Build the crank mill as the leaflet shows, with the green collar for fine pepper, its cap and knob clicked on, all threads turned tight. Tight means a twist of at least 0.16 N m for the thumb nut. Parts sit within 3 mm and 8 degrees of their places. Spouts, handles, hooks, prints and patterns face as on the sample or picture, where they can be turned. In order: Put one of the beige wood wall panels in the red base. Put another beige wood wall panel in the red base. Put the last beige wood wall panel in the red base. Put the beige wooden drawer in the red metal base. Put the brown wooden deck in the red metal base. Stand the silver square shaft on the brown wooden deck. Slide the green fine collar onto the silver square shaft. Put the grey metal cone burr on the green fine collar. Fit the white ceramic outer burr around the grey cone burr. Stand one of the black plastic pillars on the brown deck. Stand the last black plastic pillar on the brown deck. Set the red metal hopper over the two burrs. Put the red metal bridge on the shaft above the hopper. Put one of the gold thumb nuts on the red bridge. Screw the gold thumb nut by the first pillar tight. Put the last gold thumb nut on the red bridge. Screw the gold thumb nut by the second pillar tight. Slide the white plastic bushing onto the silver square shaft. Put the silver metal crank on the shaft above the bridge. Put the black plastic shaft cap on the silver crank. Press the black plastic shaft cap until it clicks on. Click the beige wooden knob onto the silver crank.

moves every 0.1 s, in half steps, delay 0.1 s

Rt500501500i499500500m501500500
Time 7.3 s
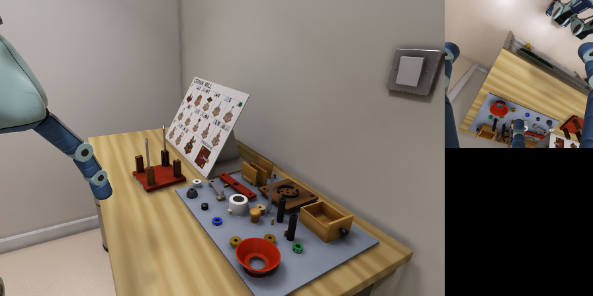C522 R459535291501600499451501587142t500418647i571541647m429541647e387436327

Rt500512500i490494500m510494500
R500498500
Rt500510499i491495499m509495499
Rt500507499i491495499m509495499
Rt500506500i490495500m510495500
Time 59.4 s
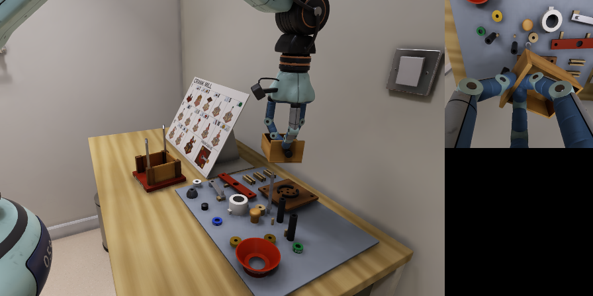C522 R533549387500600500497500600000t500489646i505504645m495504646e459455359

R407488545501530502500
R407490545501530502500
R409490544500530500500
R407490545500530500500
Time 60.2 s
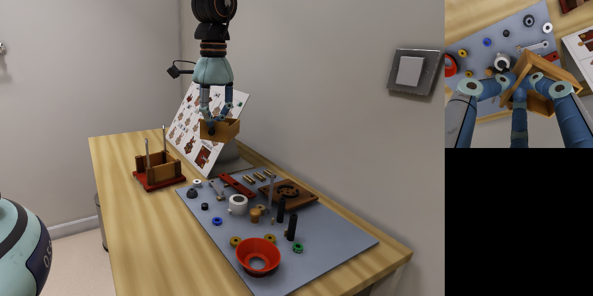C522 R492545407501600500541499591000t500489646i505504645m495504646e434438362

R409492544501530502500
R407492545501530502500
R407494545500530500500
R407498545500530500500
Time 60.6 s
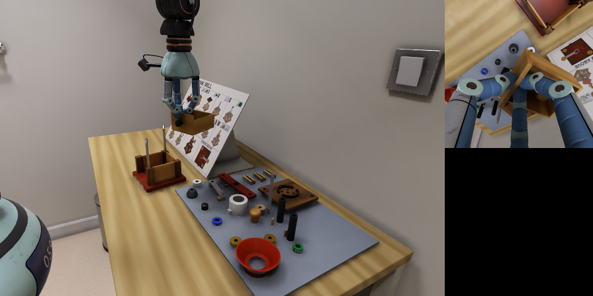C522 R472543417501600501561499580000t500489646i505504645m495504646e424434362

R407500545501530502500
R407504547501530502500
R410514544501528502500
R425538536501520502500
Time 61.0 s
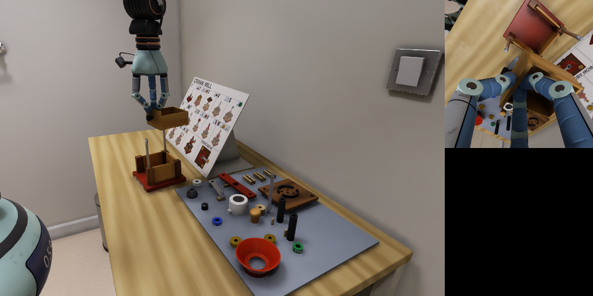C522 R452544427501600500577499564000t500489646i505504645m495504646e417432364

R442560529501512502500
R469578517500506500500
R491586507
R500582500
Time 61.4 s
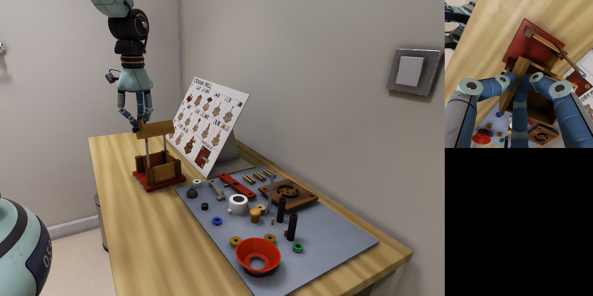C522 R441558433501600500582499558000t500489646i505504645m496504645e416435372

R503566495
R502552493t500524485
R505532495502500501500
R505514495
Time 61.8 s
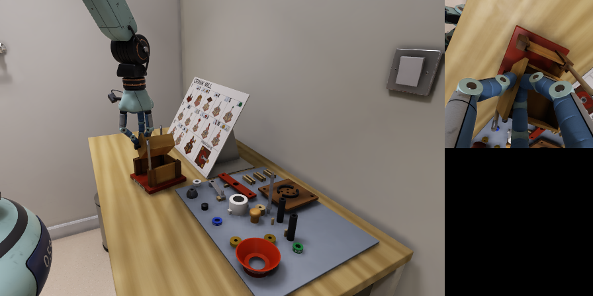C522 R441570433501600500582499558000t500489646i506504645m496504645e419440380

hold
hold
hold
R490492494
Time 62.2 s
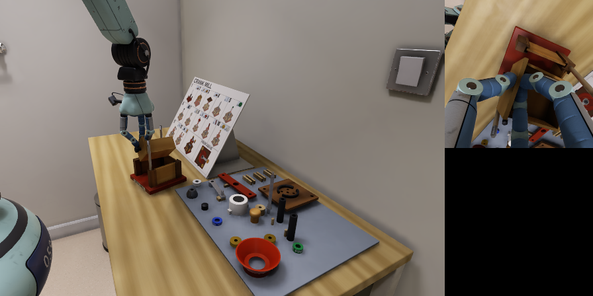C522 R441571432500600501582499558000t500489646i506504645m496504645e420441381

R473486493
R458482497
R450482506
R449486525
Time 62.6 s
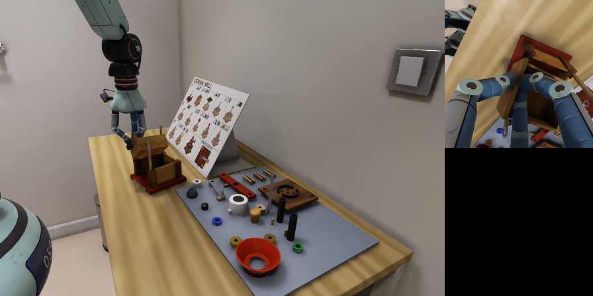C522 R434568432501600501582499558000t500489646i506504645m496504645e417439379

R451494541
R451498549
R454500550501500502500
R457500547508498508500
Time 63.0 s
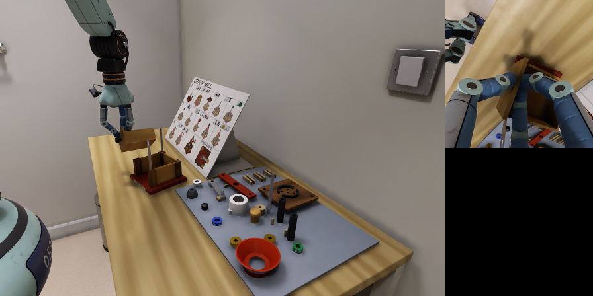C522 R424567441501600501582499558000t500489646i506504645m496504645e412439382

R460500544518498514500
R461500540526496520500
R465502537531496522500
R468512536532496524500
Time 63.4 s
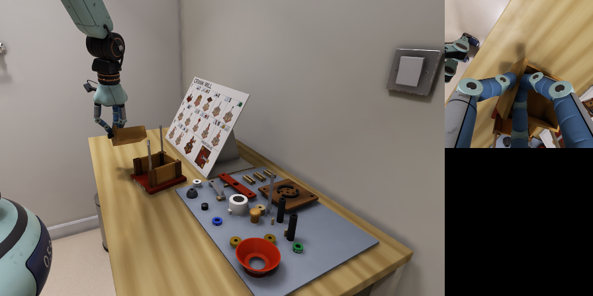C522 R414567450490598514580500559000t500489646i506504645m496504645e411441384

R472524533532496524500
R481536522531496522500
R493542512531496521500
R501548504529496523500
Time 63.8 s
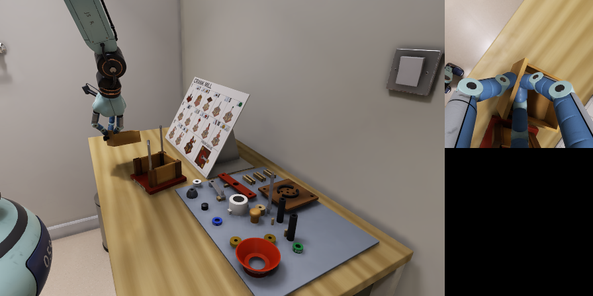C522 R409573456473590534579500562000t500489646i506504645m496504645e414443387

R507552502531498522500
R509556502526500518500
R506558500515500510500
R502548501507500504500
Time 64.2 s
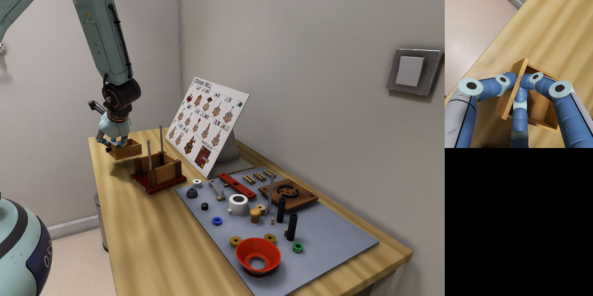C522 R409585457460578549578500563000t500489646i505504645m496504645e423453395

R500534500
R499518498502500499500
hold
hold
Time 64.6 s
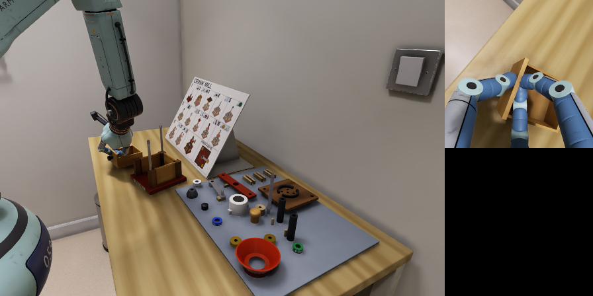C522 R409591457459576551578499563000t500489646i505504645m496504645e427460400

hold
R500502500
R498504501499496498500
R499506502
R499506502499498498500
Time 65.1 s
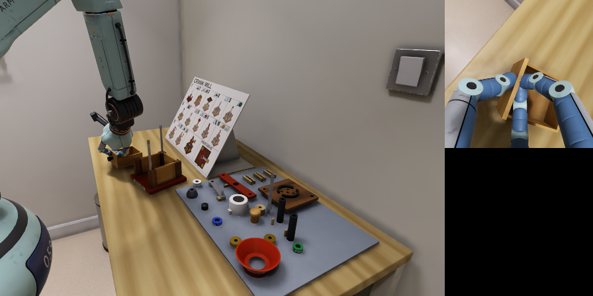C522 R409591457459577550577499564000t500489646i505504645m496504645e427460400

R500504500
R500504500
R500504500
R500504500
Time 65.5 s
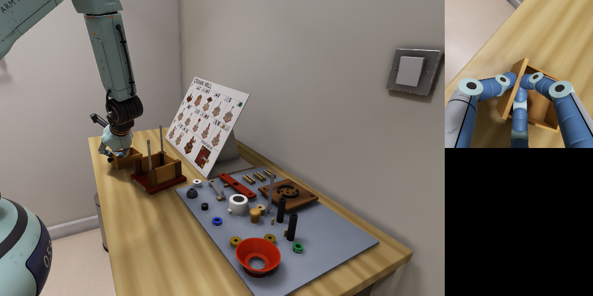C522 R409593457460577549576499565000t500489646i505504645m496504645e427461401

hold
hold
Rt500522487i474484478m525484478
Rt500510495i487492492m512492492
Rt500499500i501500500m499500500
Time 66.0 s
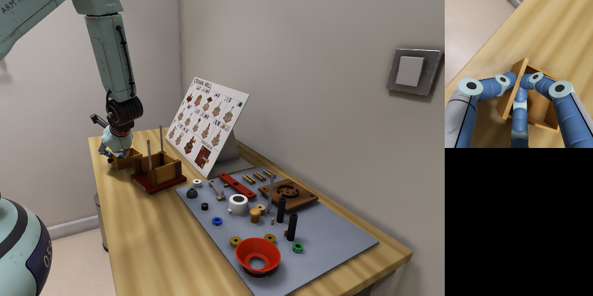C522 R409593457460577550576498565000t500489646i506504645m496504645e427462401

Rt500498500i502501500m498501500
Rt500496499i504502499m497502499
Rt500495500i506503500m493503500
Rt500494500i506503501m493503501
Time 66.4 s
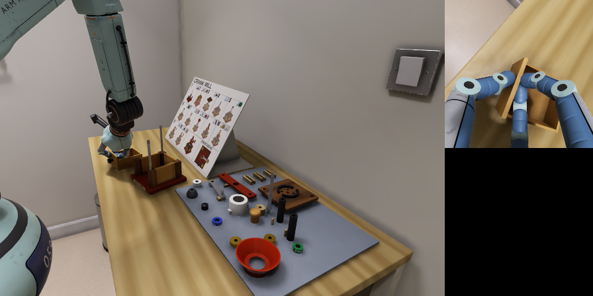C522 R409593457460577550576498565006t500485646i508506646m493506646e427462401

Rt500498500i505502501m492503501
Rt500501500i503501501m491503502
Rm491503502
R501504502m490503502
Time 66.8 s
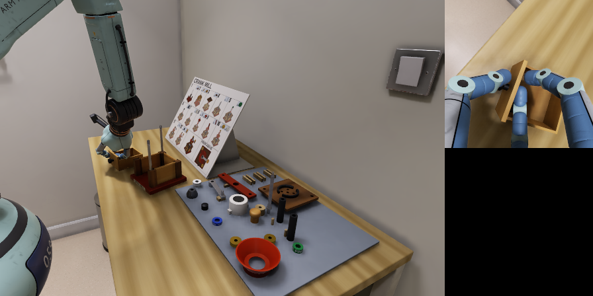C522 R409593457460577550576498565016t500481646i514508646m490508645e427461401

R501504502496498499500m491502502
R498502501490498494500i501500500m492502502
R496500501482498486500
R494498500474498480500m494501502
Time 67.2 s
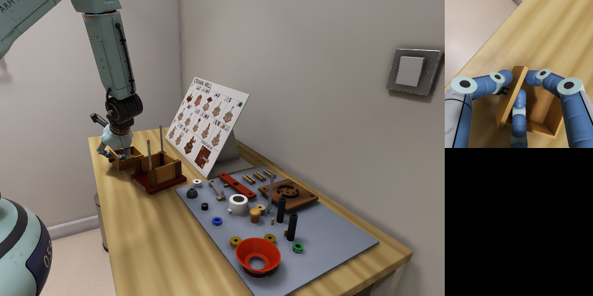C522 R409593457461580546576499565019t500483646i513509646m484509646e426460401

R496496499473498478500m501499500
R496496501473498478500m505499499
R496496501474500480500m506499499
R498496501476500480500m504499499
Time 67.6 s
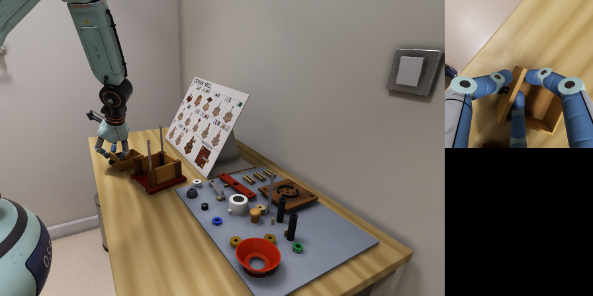C522 R408592457474592530575500567022t500483646i515508647m481510647e418457401

R498498501476500480500
R498500501475498476500
R501500502472498475500
R502500501475500478500
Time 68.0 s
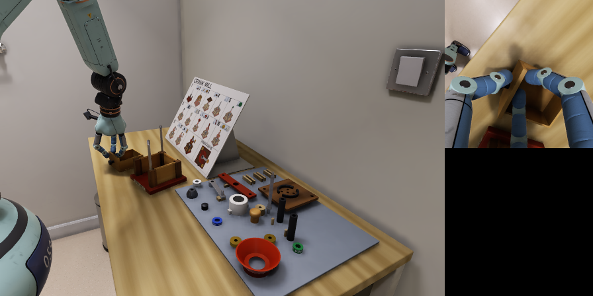C522 R408592457488598513574500567019t500483646i515508647m484509647e411456402

R502500501483500484500
R502498501491500490500
hold
hold
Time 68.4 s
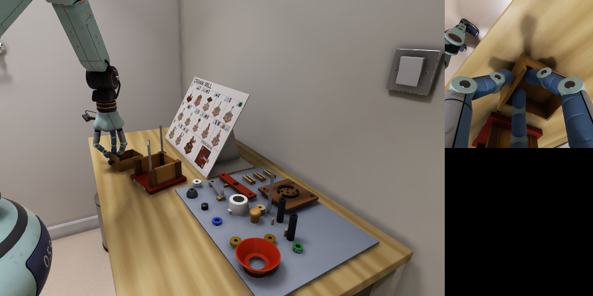C522 R408592458500600500574500567019t500483646i515508647m485509647e406459405

hold
hold
R504502493500496500500t500504500i496498500m504498500
R507502488500492500500
R506502492t500504500i496498500m504497500
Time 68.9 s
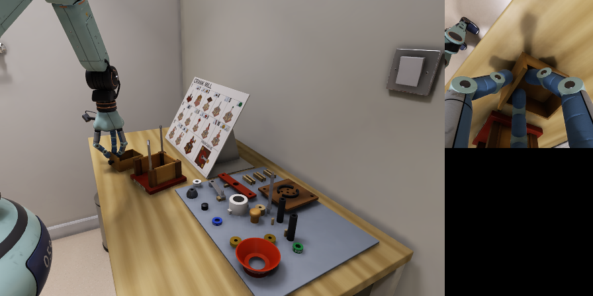C522 R409592457500600500573500568018t500483646i515508647m485509647e407459405

Rt500504500i495497500m504497500
Rt500504500m504497500
Rt500499500i498498500m505497500
Ri500500499m505497499
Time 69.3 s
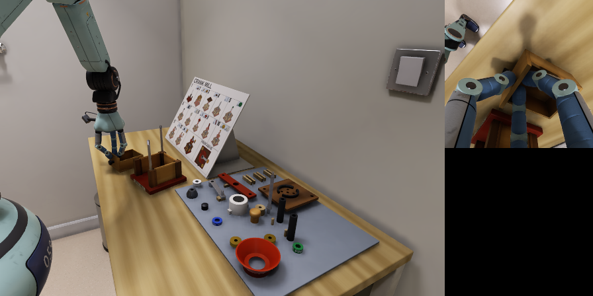C522 R409592456500600500571500570009t500487647i510506647m489506647e407458405

Rm506496499
R500500500t500506498i493496496m507495496
Rt500517492i481489488m518489487
Rt500525486i472483478m526484476
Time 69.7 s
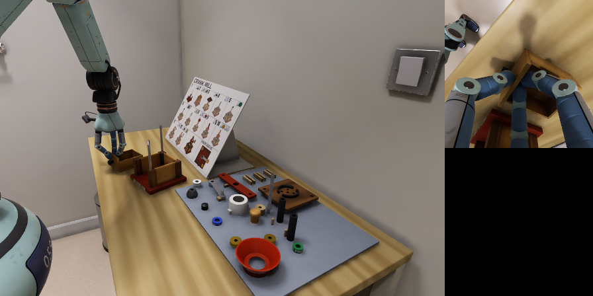C522 R409592456500600500571500570005t500486647i509505646m494504647e407458405

Rt500526484i471483475m529483473
Ri472483475
R500498500t500525484
R500484500
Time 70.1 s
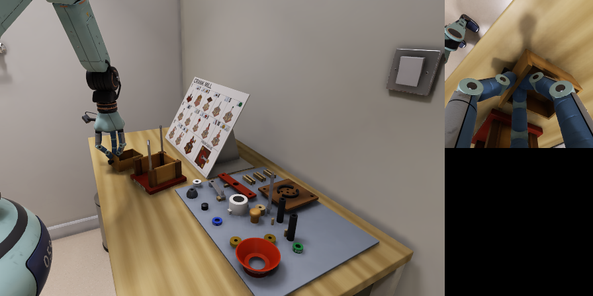C522 R409592456500600500571500570000t500489646i505504645m495504646e407458405

R500466500
R500446500
R501434498
R505426495
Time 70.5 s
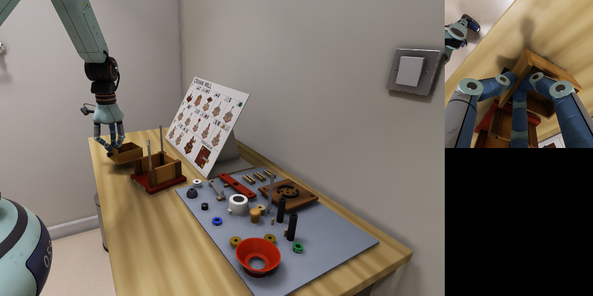C522 R410583456500600500572500570000t500489646i505504645m495504646e407454401

R511430487
R525446472498500501500
R541466460
R549482451
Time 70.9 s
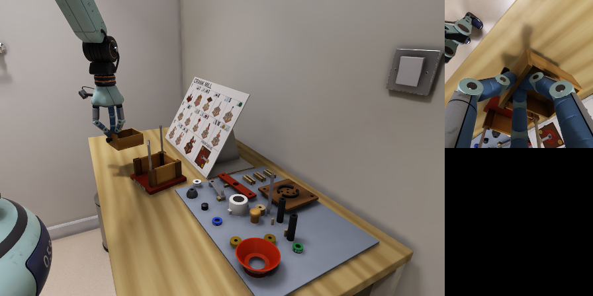C522 R414570451500600500571500570000t500489646i505504645m495504646e407446392

R551494446500502500500
R551500444
R551502444
R554504448498500501500
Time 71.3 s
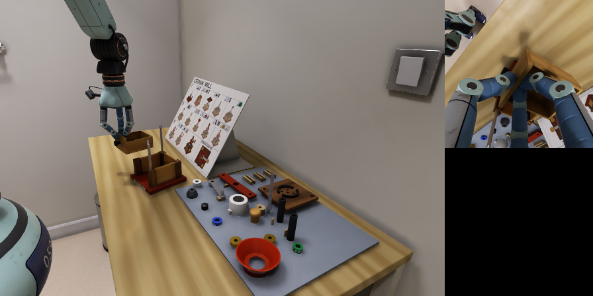C522 R424569440500600500572500569000t500489646i505504645m495504646e412441384

R557504451
R554508464
R551514475
R540514487
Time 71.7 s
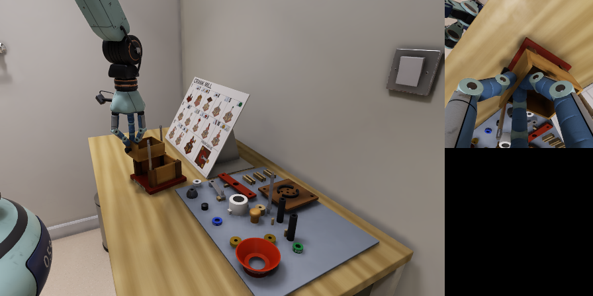C522 R436570430499600499572501569000t500489646i505504645m495504646e417439379

R528510496
R513504501499502498500
hold
hold
